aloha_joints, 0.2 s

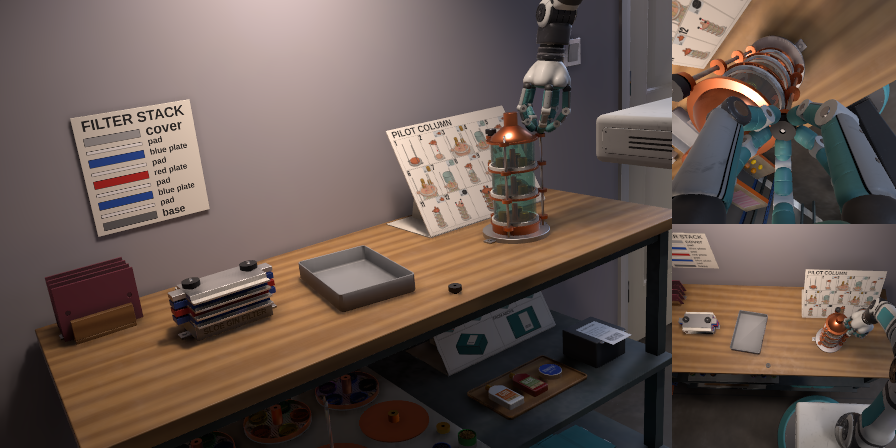R joints 11 16 121 14 41 164, 513 -44 257, 8 15 -99, -99 10 -6, 22, tips 0 -19 146, 17 -5 145, 11 15 145, -12 15 146, -19 -7 146. Torso joints 797. Base. Camera -537 1117 515, 84 -46 -28, -51 -85 -12
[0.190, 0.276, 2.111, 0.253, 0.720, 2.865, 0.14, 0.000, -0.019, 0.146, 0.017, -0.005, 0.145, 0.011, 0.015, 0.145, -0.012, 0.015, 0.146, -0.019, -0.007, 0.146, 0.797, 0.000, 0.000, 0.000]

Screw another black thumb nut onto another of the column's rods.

[0.203, 0.254, 2.112, 0.276, 0.740, 2.740, 0.14, 0.000, -0.019, 0.145, 0.018, -0.005, 0.145, 0.012, 0.015, 0.145, -0.012, 0.015, 0.145, -0.019, -0.007, 0.146, 0.797, 0.000, 0.000, 0.000]
